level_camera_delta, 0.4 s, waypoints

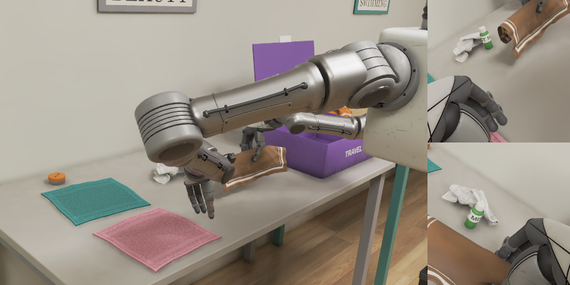R 163 547 1549, -4 100 -4, -69 0 72, 14, tips 16 36 134, 25 67 135, 7 65 134, -12 67 130. L 25 595 1220, 29 96 -2, 28 -10 -95, 32, tips 15 -26 134, 25 -75 135, 7 -75 135, -11 -75 131. Base. Camera 667, 2 31 95, 100 -7 0

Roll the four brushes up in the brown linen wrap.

R536508536500498500487t501518494i499489497m500497499r500499500 L500500500500500500501t500500500i500501500r500500500 B500500500
